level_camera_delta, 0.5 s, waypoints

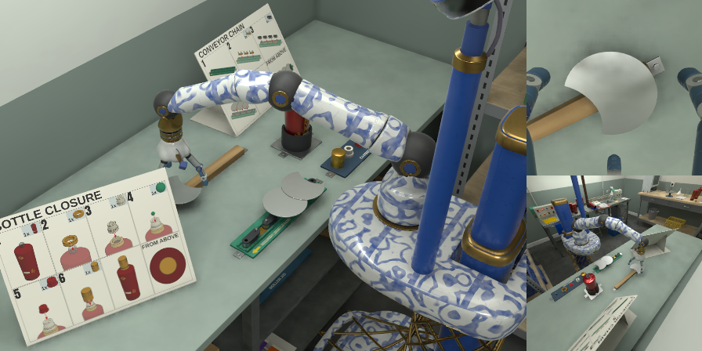R -243 1176 1399, 1 100 -1, -99 1 11, 142, tips 0 -79 147, 68 39 147, -68 39 147. Base. Camera 1253, 0 64 77, 100 0 0

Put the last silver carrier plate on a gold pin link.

R502540505501502500500t500500500i500500500m499500500
